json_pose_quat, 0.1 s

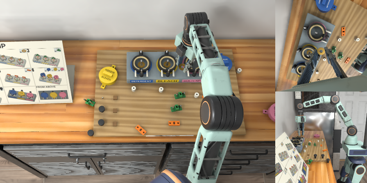R 566 -19 145, 0 0 -100, -79 -61 0, 30. Base. Camera -56 188 1239, 42 -1 -91, -1 -100 1
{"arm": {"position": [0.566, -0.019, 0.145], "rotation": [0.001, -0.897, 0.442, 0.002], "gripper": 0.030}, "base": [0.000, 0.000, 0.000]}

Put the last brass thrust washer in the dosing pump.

{"arm": {"position": [0.592, -0.054, 0.143], "rotation": [0.000, -0.897, 0.442, -0.001], "gripper": 0.022}}
